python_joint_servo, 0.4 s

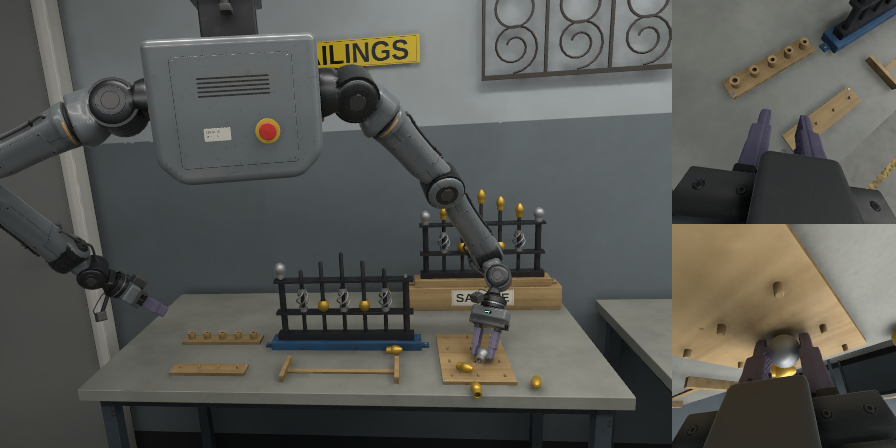R joints 21 47 -87 21 -61 36 102, 92 -568 790, -39 37 -84, -69 -73 0, 33. L joints -17 74 -44 108 -7 8 31, 277 289 938, 37 -61 -70, -86 -52 0, 29. Torso joints 637. Base. Camera -1088 -66 1468, 97 -11 -24, -12 -99 -6
right.servo_j([0.370, 0.827, -1.517, 0.359, -1.061, 0.625, 1.787])
right.gripper.move(0.033)
left.servo_j([-0.294, 1.296, -0.769, 1.892, -0.125, 0.135, 0.541])
left.gripper.move(0.029)
torso.move(0.637)
base.move(0.000, 0.000, 0.000)

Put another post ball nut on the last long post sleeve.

right.servo_j([0.348, 0.859, -1.420, 0.406, -1.097, 0.549, 1.756])
right.gripper.move(0.000)
left.servo_j([-0.294, 1.294, -0.769, 1.892, -0.125, 0.134, 0.540])
